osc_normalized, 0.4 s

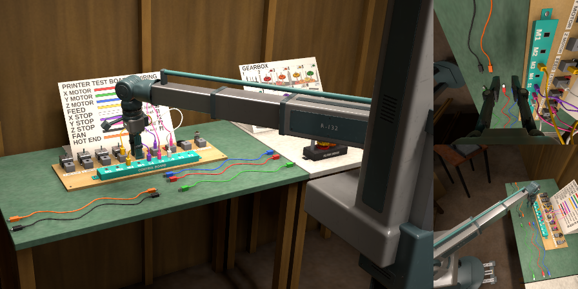R 764 429 930, 0 -9 -100, 100 0 0, 23. Base. Camera -798 1046 1691, 79 -47 -40, -49 -87 4

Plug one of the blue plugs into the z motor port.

[-0.018, -0.338, -0.110, 0.730, -0.010, -0.039, 0.52, 0.000, 0.000, 0.000]
